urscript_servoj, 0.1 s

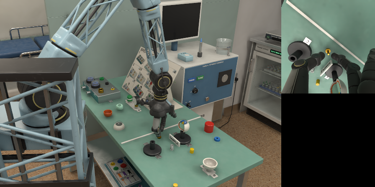R joints 60 38 -1 129 15 10 -49, 311 -434 48, 6 -3 -100, 89 -46 6, 19, tips 0 -22 176, 30 125 157, 0 20 178, -30 125 157. Torso joints 617. Base. Camera -779 -287 790, 89 -4 -45, -5 -100 0
servoj([1.0492, 0.6626, -0.0197, 2.2526, 0.2693, 0.1798, -0.8496])
rq_move(223)
set_thumb([0.000, -0.022, 0.176])
set_index([0.030, 0.125, 0.157])
set_middle([0.000, 0.020, 0.178])
set_ring([-0.030, 0.125, 0.157])
set_torso([0.617])
set_base([0.000, 0.000, 0.0000])

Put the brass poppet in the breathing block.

servoj([1.0553, 0.6740, -0.0133, 2.2509, 0.2698, 0.1681, -0.8518])
set_ring([-0.030, 0.124, 0.157])
